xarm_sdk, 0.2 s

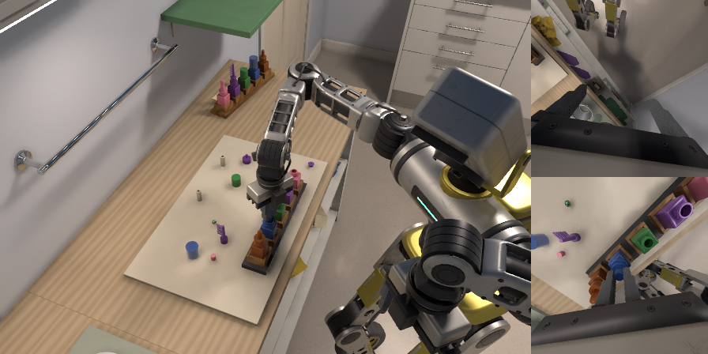R 345 -271 934, 0 -1 -100, -96 -29 0, 15. L 328 235 1204, 0 0 -100, 0 100 0, 110. Base. Camera 640 445 1837, -26 -66 -70, -94 35 1
right.set_servo_cartesian([345.5, -271.2, 933.9, -179.9, -0.4, -73.4])
right.set_gripper_position(115)
left.set_servo_cartesian([327.7, 234.5, 1203.8, -179.9, 0.1, 180.0])
left.set_gripper_position(850)
base.move(0.0, 0.0, 0.0)

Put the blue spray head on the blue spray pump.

right.set_servo_cartesian([345.1, -272.3, 927.5, -180.3, -0.2, -73.4])
right.set_gripper_position(54)
left.set_servo_cartesian([329.1, 233.7, 1203.7, -180.0, 0.0, 180.0])
base.move(0.1, 0.0, 0.0)
